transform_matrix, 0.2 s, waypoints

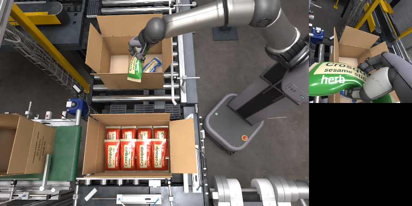R 471 -552 429, 15 14 -98, 5 -99 -14, 30, tips 13 13 105, 18 56 106, 3 56 105, -10 51 103. Camera 701 -195 1095, -20 -24 -95, -70 71 -4
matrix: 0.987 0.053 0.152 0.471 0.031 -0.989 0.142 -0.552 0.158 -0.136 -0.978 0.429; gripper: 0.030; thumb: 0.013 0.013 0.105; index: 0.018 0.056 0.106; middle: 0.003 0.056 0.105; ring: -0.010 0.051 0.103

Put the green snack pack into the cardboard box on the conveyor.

matrix: 0.995 -0.057 0.079 0.413 -0.071 -0.979 0.190 -0.591 0.067 -0.195 -0.979 0.425; gripper: 0.015; thumb: 0.013 0.017 0.104; index: 0.018 0.054 0.106; ring: -0.010 0.050 0.102
